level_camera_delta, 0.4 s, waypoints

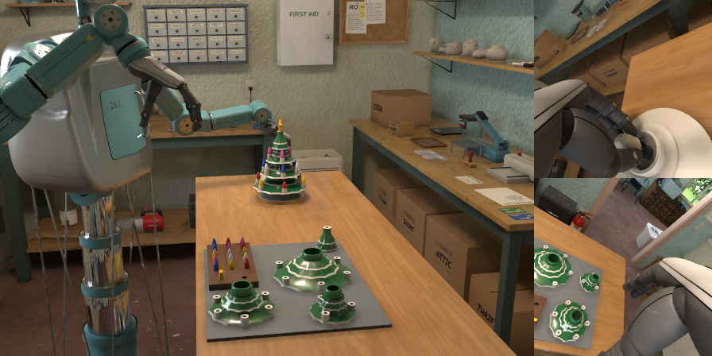R -202 207 1144, 0 100 0, 97 0 -26, 96, tips 15 -12 123, 21 106 124, 4 106 125. L 47 533 2132, -2 100 0, -71 -1 -70, 14, tips 15 -31 124, 23 -59 125, 6 -61 125. Base. Camera 619, 0 28 96, 100 2 0

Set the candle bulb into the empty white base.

R501500500500500500500 L498502498500595500487t500490497i500504499m500505498 B500500500
